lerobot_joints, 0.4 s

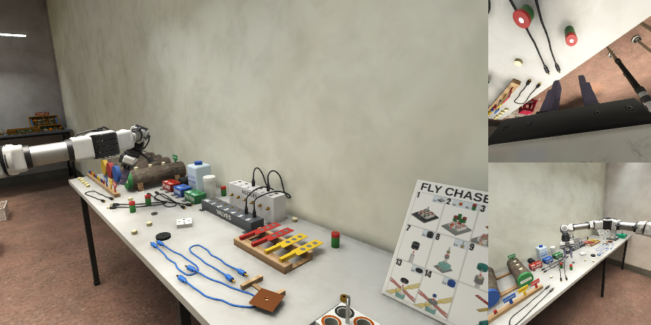R joints 12 93 -93 69 118 -89 87, 742 292 143, -36 20 -91, -50 -87 0, 34. Torso joints 621. Base. Camera 343 -1102 504, 60 77 -22, 79 -62 -4
{"j1.pos": 11.5, "j2.pos": 93.0, "j3.pos": -93.3, "j4.pos": 69.3, "j5.pos": 118.3, "j6.pos": -89.4, "j7.pos": 86.9, "grip.pos": 31, "t1.pos": 620.5, "forward.pos": 0.0, "left.pos": 0.0, "turn_left.pos": 0.0}

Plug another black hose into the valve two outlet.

{"j1.pos": 5.3, "j2.pos": 86.5, "j3.pos": -94.0, "j4.pos": 61.7, "j5.pos": 117.4, "j6.pos": -85.4, "j7.pos": 87.7, "grip.pos": 31, "t1.pos": 620.6, "forward.pos": 0.2, "left.pos": -0.1, "turn_left.pos": 0.0}
